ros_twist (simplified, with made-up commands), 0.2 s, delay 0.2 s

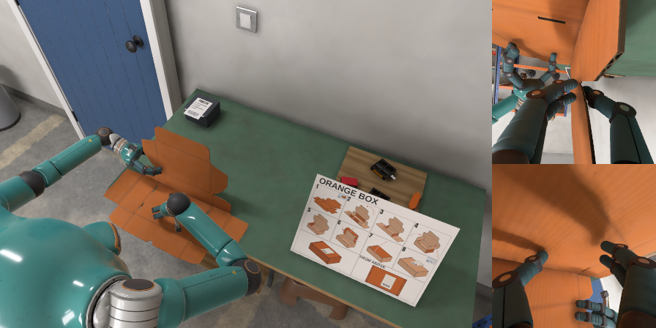R 428 5 26, 25 45 -86, -74 66 13, 79, tips 0 -49 145, 12 48 147, -12 48 147. L 528 111 91, 2 -94 -33, 100 5 -8, 5, tips 0 18 145, 12 -3 146, -12 -4 145. Base. Camera -62 -530 1161, 56 27 -79, 44 -90 1

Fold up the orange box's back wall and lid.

right_twist: {linear: {x: 0.000, y: 0.000, z: 0.000}, angular: {x: 0.00, y: 0.00, z: 0.00}}
right_gripper: {position: 0.081}
right_thumb: {thumb_x: 0.000, thumb_y: 0.000, thumb_z: 0.000}
right_index: {index_x: 0.000, index_y: 0.000, index_z: 0.000}
right_middle: {middle_x: 0.000, middle_y: 0.000, middle_z: 0.000}
left_twist: {linear: {x: 0.005, y: -0.001, z: -0.007}, angular: {x: -0.03, y: 0.02, z: 0.01}}
left_gripper: {position: 0.042}
left_thumb: {thumb_x: 0.000, thumb_y: -0.014, thumb_z: 0.001}
left_index: {index_x: 0.000, index_y: -0.015, index_z: 0.002}
left_middle: {middle_x: 0.000, middle_y: 0.000, middle_z: 0.000}
cmd_vel: {linear: {x: 0.000, y: 0.000}, angular: {z: 0.00}}
